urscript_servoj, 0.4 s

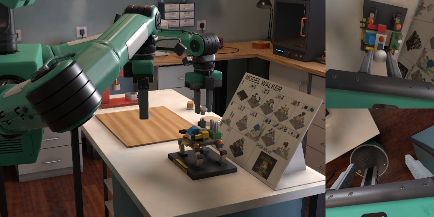R joints 132 66 -101 126 -60 102 -110, 398 -299 1110, 0 0 -100, -14 -99 0, 110. L joints 101 13 -92 77 101 -93 -17, 644 2 1001, 0 0 -100, 98 18 0, 28. Torso joints 551. Base. Camera 215 -1369 1425, 20 94 -28, 98 -21 -1
servoj([2.3075, 1.1465, -1.7576, 2.1950, -1.0409, 1.7835, -1.9213]) # right
rq_move(0) # right
servoj([1.7685, 0.2353, -1.6067, 1.3358, 1.7551, -1.6248, -0.2895]) # left
rq_move(189) # left
set_torso([0.551])
set_base([0.000, 0.000, 0.0000])

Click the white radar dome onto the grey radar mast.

servoj([1.7553, 0.2337, -1.6103, 1.3387, 1.7443, -1.6135, -0.2856]) # left
rq_move(253) # left
set_base([0.000, 0.000, -0.0006])
